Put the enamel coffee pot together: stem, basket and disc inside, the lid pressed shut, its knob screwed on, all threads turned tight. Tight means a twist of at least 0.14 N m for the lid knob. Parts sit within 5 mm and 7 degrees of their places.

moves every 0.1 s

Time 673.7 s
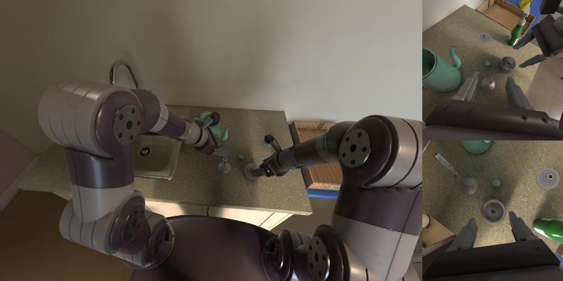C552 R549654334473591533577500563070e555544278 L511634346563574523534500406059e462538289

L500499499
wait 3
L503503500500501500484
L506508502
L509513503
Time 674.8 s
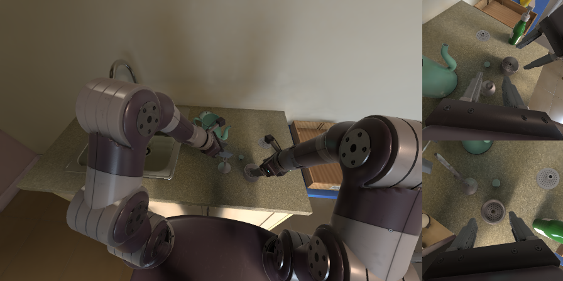C552 R549654334473591533577500563070e555544278 L516643348563575522533500406043e466543297

L502509500
L501505499
hold
hold
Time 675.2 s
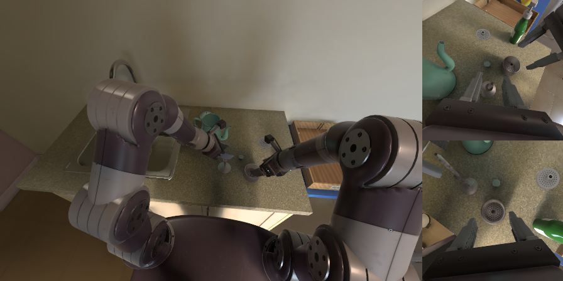C552 R549654334473591533577500563070e555544278 L517645348563574522533500406043e467545299

L499499499
L499499499500500500460
L499499499500500500460
L500499499500500500468
hold
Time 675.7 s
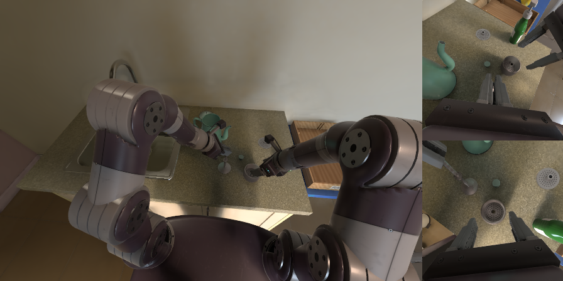C552 R549654334473591533577500563070e555544278 L516645348563575522533500406008e467544298

hold
hold
L499496499
L499490499
L500480501500498499500
